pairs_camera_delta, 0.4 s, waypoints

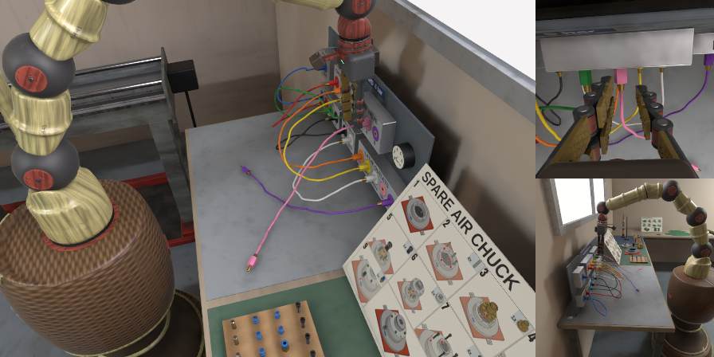R 204 -145 909, 16 68 72, 20 69 -70, 27. Base. Camera 1506, -9 -74 -66

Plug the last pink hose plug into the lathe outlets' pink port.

position x=-47 y=+10 z=-30 rotation rx=+1.5 ry=+10.7 rz=+8.4 | base forward=+0 left=+0 turn_left=+0.0
